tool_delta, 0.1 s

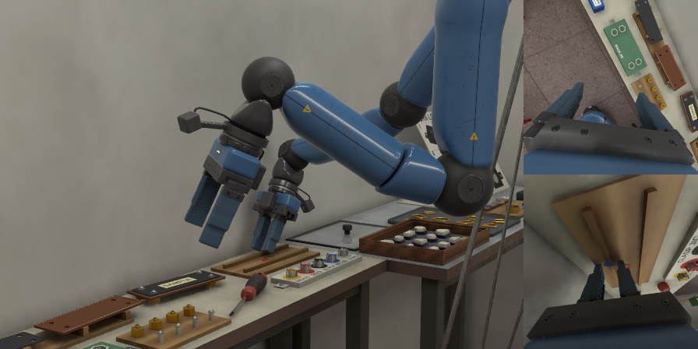R 0 473 1911, -33 87 -37, 75 0 -66, 26. L -85 273 1218, -42 91 -4, -27 -8 96, 94. Base. Camera 504, 0 16 99, 100 1 0

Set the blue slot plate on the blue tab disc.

R500500500500500501492 L500500500 B500500500
